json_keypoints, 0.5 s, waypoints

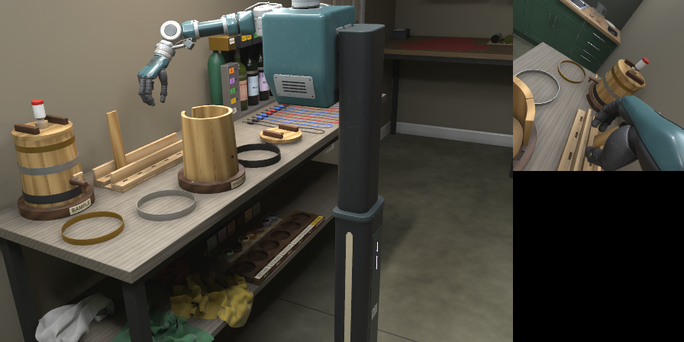R 619 -68 258, -3 3 -100, 19 98 3, 31, tips 15 24 125, 24 69 126, 6 69 125, -10 40 66, -21 39 60. Base. Camera -526 1222 676, 48 -79 -37, -86 -50 -4
{"arm": {"points": [622.6, -71.7, 377.7, 614.6, -92.4, 257.1, 624.0, -42.8, 258.6], "thumb": [14.9, 23.9, 124.7], "index": [23.6, 69.3, 126.0], "middle": [6.3, 69.5, 125.5], "ring": [-10.0, 39.7, 65.9], "little": [-21.4, 38.9, 59.6]}, "base": [0.0, 0.0, 0.000]}

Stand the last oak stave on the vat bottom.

{"arm": {"points": [681.3, -36.9, 375.8, 663.1, -50.3, 255.3, 700.1, -16.2, 256.4], "thumb": [14.8, 24.0, 124.7], "index": [23.6, 68.9, 126.0], "middle": [6.3, 69.1, 125.4], "ring": [-10.0, 39.8, 66.0], "little": [-21.2, 39.0, 60.0]}}
